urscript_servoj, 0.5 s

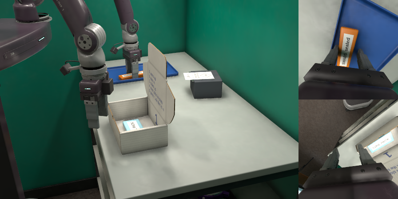R joints 0 28 40 85 0 27 -1, 449 -187 142, -1 0 -100, -2 100 0, 60. L joints 42 54 33 79 0 15 -3, 353 449 19, -1 0 -100, -63 78 0, 58. Torso joints 824. Base. Camera 796 -954 585, -23 87 -43, 97 24 -4
servoj([-0.0026, 0.4969, 0.7033, 1.4771, -0.0039, 0.4713, -0.0113]) # right
rq_move(91) # right
servoj([0.7268, 0.9376, 0.5739, 1.3717, 0.0001, 0.2642, -0.0449]) # left
rq_move(98) # left
set_torso([0.824])
set_base([0.000, 0.000, 0.0000])

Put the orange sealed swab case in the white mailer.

servoj([0.7263, 0.9400, 0.5725, 1.3689, 0.0002, 0.2679, -0.0494]) # left
rq_move(125) # left
set_base([0.000, 0.000, -0.0003])
